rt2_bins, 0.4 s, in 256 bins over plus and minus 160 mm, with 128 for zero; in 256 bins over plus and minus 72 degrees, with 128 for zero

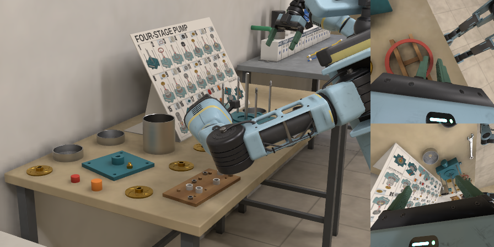R 551 -493 269, 20 52 -83, -93 36 1, 110. L 428 93 33, -37 -55 -75, -83 56 1, 22. Base. Camera -226 1583 638, 48 -82 -30, -87 -50 0

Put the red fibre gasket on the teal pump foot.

0 128 128 128 128 128 128 0 128 128 122 128 128 128 255 128 128 128
